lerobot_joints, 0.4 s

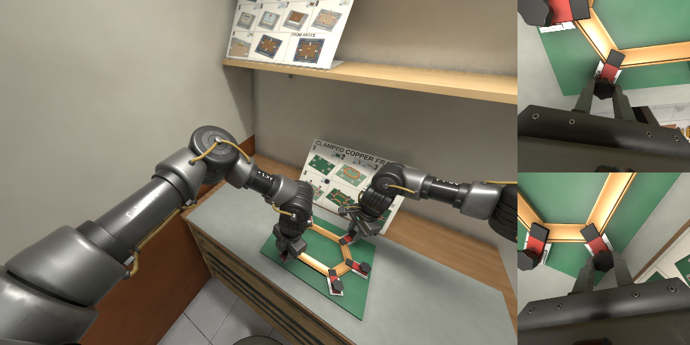R joints 83 40 -103 90 -72 -5 34, 531 -325 65, 0 0 -100, 97 26 0, 30. L joints 93 -14 -121 88 -59 3 -36, 431 -60 66, 0 0 -100, -75 -66 0, 30. Torso joints 845. Base. Camera 135 8 689, 75 8 -65, 10 -99 0
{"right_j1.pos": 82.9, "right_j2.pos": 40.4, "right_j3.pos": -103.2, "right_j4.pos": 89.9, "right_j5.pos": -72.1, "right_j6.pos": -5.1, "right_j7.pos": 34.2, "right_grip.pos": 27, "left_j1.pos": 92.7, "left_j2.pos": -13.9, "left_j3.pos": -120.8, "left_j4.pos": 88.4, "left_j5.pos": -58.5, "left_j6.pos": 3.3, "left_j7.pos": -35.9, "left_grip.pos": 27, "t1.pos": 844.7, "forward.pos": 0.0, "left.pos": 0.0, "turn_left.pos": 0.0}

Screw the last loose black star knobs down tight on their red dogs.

{"right_j1.pos": 82.3, "right_j2.pos": 40.5, "right_j3.pos": -102.5, "right_j4.pos": 90.0, "right_j5.pos": -72.2, "right_j6.pos": -5.7, "right_j7.pos": 93.2, "right_grip.pos": 21, "left_j1.pos": 93.3, "left_j2.pos": -14.4, "left_j3.pos": -122.1, "left_j4.pos": 88.5, "left_j5.pos": -57.1, "left_j6.pos": 3.9, "left_j7.pos": -94.3, "left_grip.pos": 22, "t1.pos": 845.9, "forward.pos": 0.0, "left.pos": 0.0, "turn_left.pos": 0.0}
